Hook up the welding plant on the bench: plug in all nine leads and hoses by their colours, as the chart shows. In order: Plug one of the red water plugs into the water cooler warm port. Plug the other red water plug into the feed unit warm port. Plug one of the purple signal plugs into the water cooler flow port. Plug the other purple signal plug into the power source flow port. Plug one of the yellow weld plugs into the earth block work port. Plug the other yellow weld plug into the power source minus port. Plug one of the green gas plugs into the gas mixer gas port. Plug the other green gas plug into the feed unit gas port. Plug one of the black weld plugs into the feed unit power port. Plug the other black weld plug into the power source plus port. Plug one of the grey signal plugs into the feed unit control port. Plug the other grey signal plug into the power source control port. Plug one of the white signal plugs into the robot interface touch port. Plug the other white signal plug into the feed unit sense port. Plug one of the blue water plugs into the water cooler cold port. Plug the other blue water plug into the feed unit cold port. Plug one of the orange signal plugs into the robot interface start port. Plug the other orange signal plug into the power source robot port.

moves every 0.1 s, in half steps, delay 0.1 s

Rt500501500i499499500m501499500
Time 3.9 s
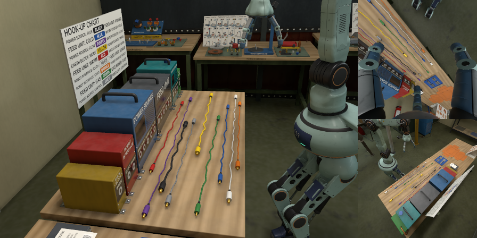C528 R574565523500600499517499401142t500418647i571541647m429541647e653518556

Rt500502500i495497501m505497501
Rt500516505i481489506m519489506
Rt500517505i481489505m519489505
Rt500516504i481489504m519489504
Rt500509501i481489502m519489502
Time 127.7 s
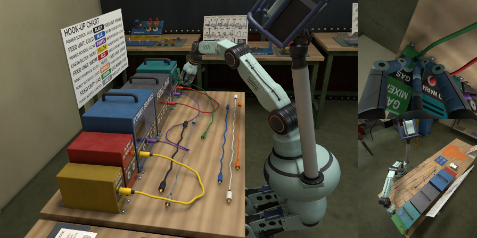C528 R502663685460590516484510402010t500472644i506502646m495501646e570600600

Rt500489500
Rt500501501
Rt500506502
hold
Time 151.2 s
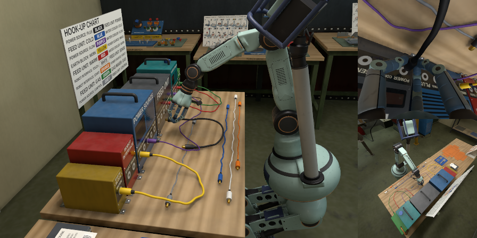C528 R489662556458590494482485403010t500471645i505502647m496502646e593565545

hold
R500500500
hold
hold
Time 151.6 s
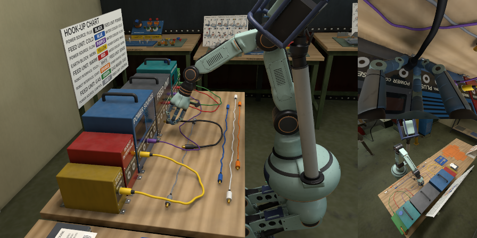C528 R488663556458590494483485403010t500471645i505502647m496502646e590566546

hold
hold
hold
R487498501500502504500
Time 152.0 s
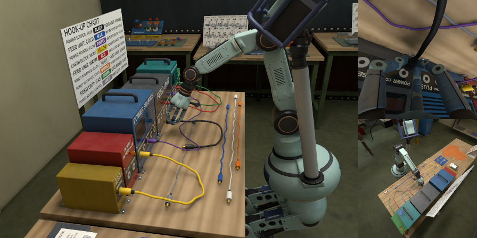C528 R488663556458590494483485403010t500471645i505502647m496502646e590566546

R475496501502504508500
R475496501501504506500
R480498502
R485500502
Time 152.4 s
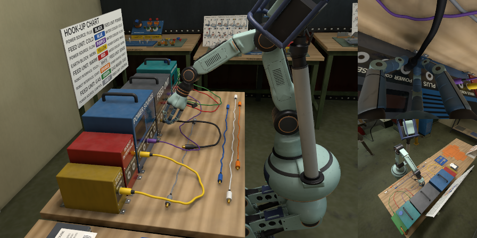C528 R482663557454589495481485403010t500471645i505502647m496502646e587567546

R488500503501502502500
hold
hold
hold
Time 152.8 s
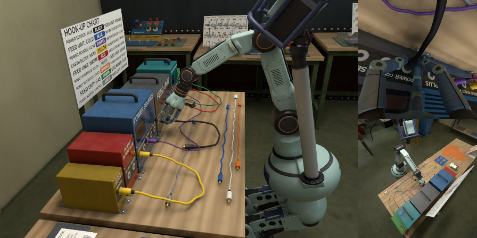C528 R481663557453588496480485403010t500471645i505502647m496502646e586568546

R494500501
R486500504
R481500504
R481500504
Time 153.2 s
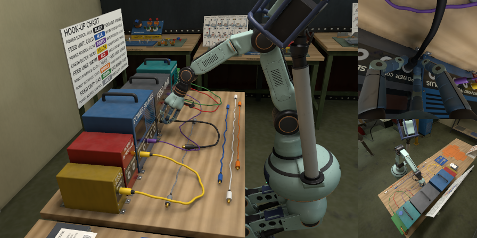C528 R480663557454588496480485403010t500471645i506502647m496502646e585568546

R479498503
R477500504
R479500503
hold
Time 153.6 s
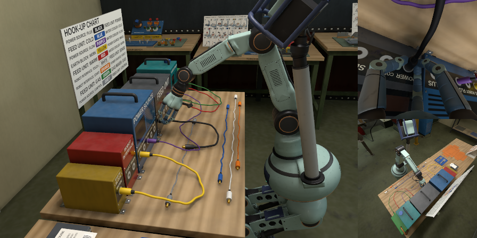C528 R478663558454589496480485403010t500471645i507502647m497502646e583569547

hold
hold
R497498499
R506498499m532481468
R506500499
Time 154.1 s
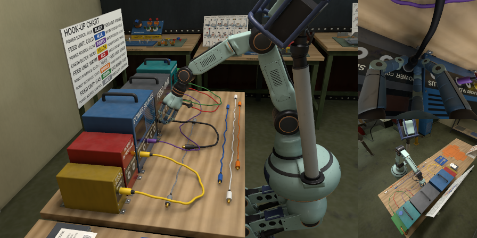C528 R478663558454589496479485403010t500471645i506502647m497502646e583569547

Rm533481467
R504498500500498500500
hold
hold
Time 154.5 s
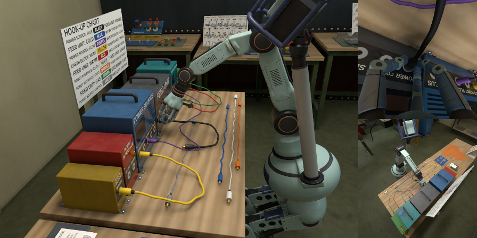C528 R478663558453588496481485403010t500471645i506502647m496502646e584568546

Rt500507497i478489483m519489484
Rt500488500i503503500m495503500
Rt500484500
Rt500483499
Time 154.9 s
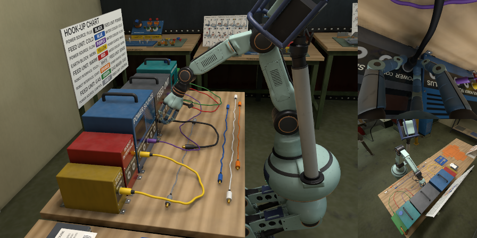C528 R479663557453588496481485403016t500465645i507502647m494502646e584568546

Rt500495501
R500502500t500504501
Rt500507501
hold
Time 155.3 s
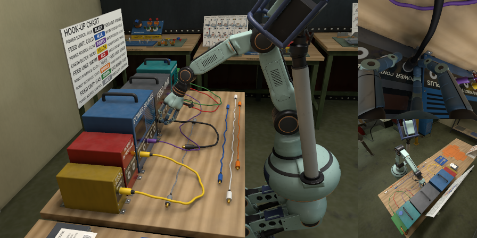C528 R479663558453588496481485403025t500457646i509505647m491505646e585568546

hold
hold
R509480495
R519458493
R541444490500502500500
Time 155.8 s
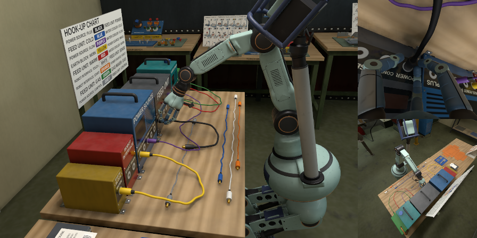C528 R480661557453588496481485403024t500460646i509505647m491505646e586568546

R556442488498506497500
R549456485496518493500
R529476483497530490500
R515490482496534489500
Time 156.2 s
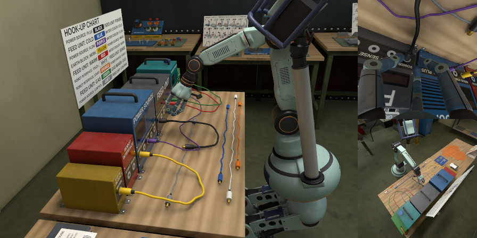C528 R490650555455589498474484405024t500460646i509505647m491505646e599564544

R510496482494536490500
R509496483492536491500
R509496483491536489500
R509498483489534490500
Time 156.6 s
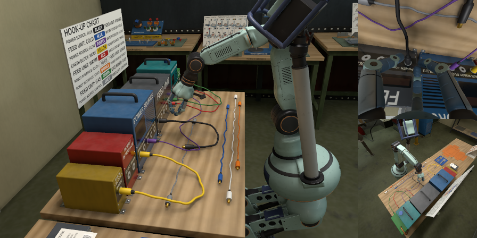C528 R493648551462592505448484416024t500460646i509505647m491505646e599564544

R510498485490534492500
R510496485490536492500
R510498485490536492500
R510498485490536494500
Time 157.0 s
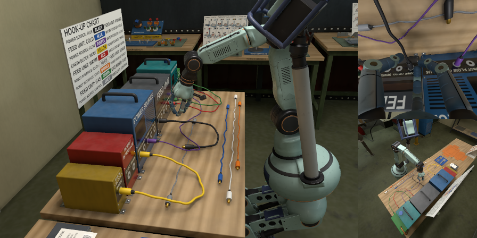C528 R496647548471595508426483434024t500460646i509505647m491505646e597564544

R510498485488536495500
R511498487488534495500
R509500488488534495500
R509500488488536495500
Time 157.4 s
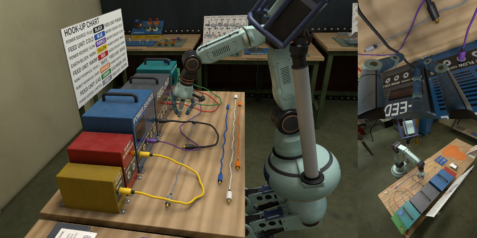C528 R498647544478597507409482462024t500460646i509505647m491505646e596565544

R509500488488536495500
R509500488487534498500
R509502488487534498500
R510502489488534500500
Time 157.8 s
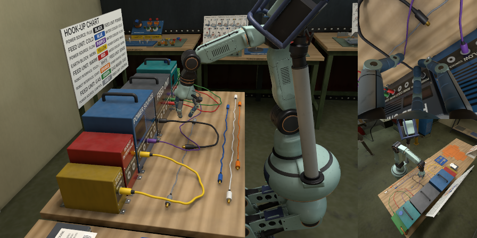C528 R500647541481598503402482489024t500460646i509505647m491505646e596565544

R509502488487536501500
R509502488487536501500
R510504489488536503500
R509504488488536503500
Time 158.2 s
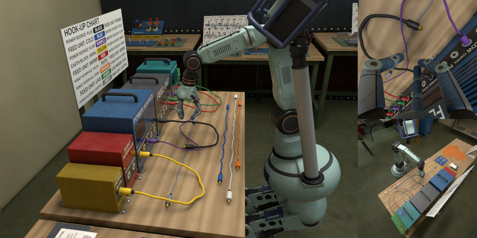C528 R503648539481598499403482518024t500460646i509505647m491505646e599564545

R507504489488534503500
R507506489487534505500
R507506489488536507500
R509506488490536506500
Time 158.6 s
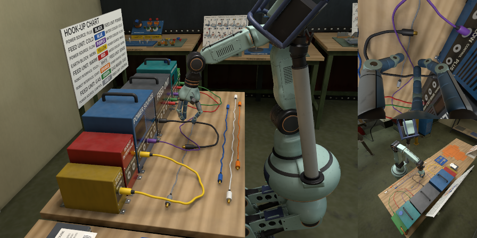C528 R504649536478597495411482542024t500460646i509505647m491505646e601564545

R507508489490534506500
R506508487489534509500
R508508486489534509500
R508508486491536508500
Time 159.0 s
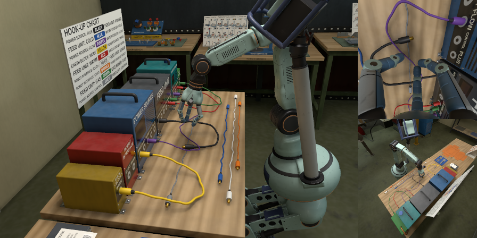C528 R506650533471595494429482568024t500460646i509505647m491505646e606563545

R506508487492536510500
R505508485493534511500
R507508484493534511500
R507508484493536511500
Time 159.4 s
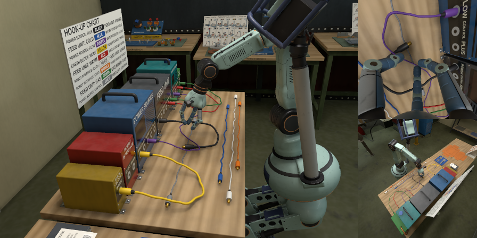C528 R507652531464593497449483584024t500460646i509505647m491505646e609563546

R507510484493536511500
R507510484494536513500
R507510484495534512500
R506518483497532511500
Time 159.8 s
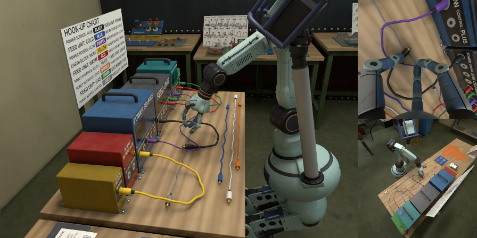C528 R508654527455589505478484596024t500460646i509505647m491505646e612563549

R505528485496528509500
R504538491497518506500
R502540496
R500524500
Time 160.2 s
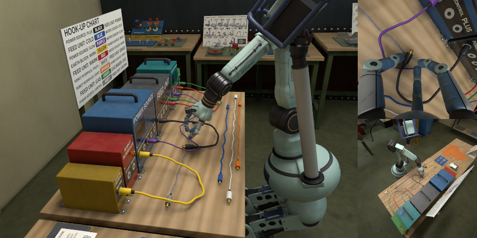C528 R509660525451587511495485599024t500460646i509505647m491505646e608563549

R500508500
hold
hold
hold
R500500500500502500500
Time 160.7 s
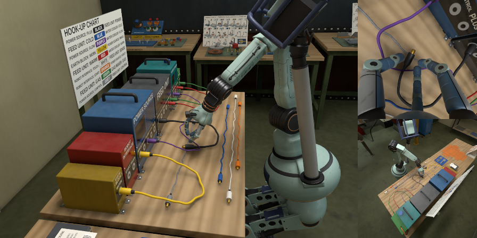C528 R509663525451587511496485599024t500460646i509505647m491505646e607563549

hold
R500500500500500500500
hold
hold
R503514510496500500500
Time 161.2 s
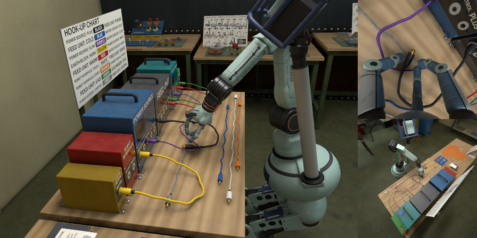C528 R509663525451587511496485599024t500460646i509505647m491505646e607563549

R507528517494500501500
R505536513
R503540505
R500540500
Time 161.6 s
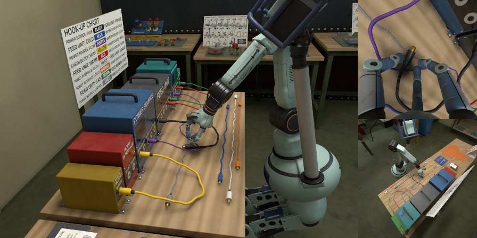C528 R510670527451587509496488599024t500460646i509505647m491505646e605563547

R500538500
R502530499
R502520499
R500510500
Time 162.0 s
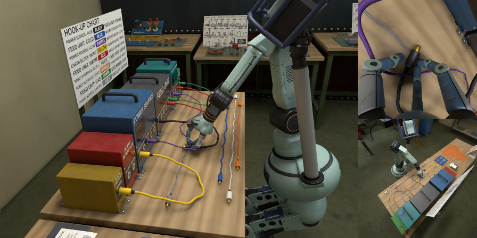C528 R510677527451587509497488599024t500460646i509505647m492505646e600564546

hold
Rt500500501
Rt500501501
Rt500502501
Rt500505500i495497500m503498501
Rt500506500
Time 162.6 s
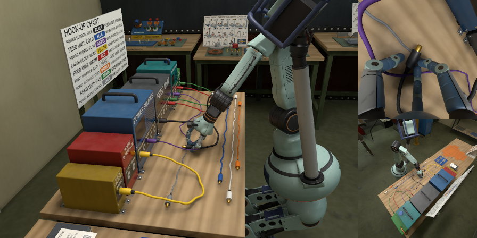C528 R510677527451587509496488599022t500462647i508504647m492505646e600564546

Rt500506499i495497499m504497500
Rt500506500i493497499m506497499
Rt500506500m507497499
Rt500501500i496499498m504499498
